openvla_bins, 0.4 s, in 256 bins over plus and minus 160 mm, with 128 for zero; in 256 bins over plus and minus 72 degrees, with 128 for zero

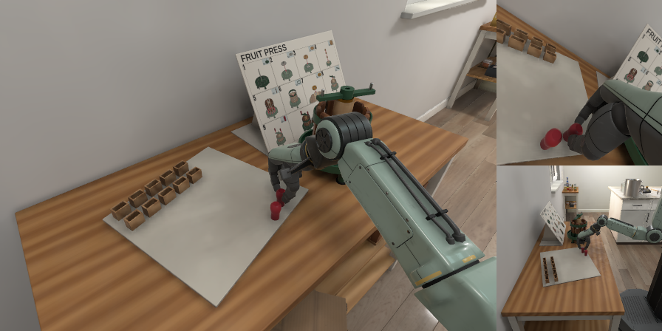R 82 63 678, -1 77 64, -42 -58 70, 8, tips 19 36 148, 21 75 150, 8 51 86, -13 49 76. Base. Camera 518, -1 -79 -61

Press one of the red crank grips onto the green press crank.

132 113 120 128 128 128 0 128 128 128 128 128 128 128 129 123 128 128 125 128 128 128
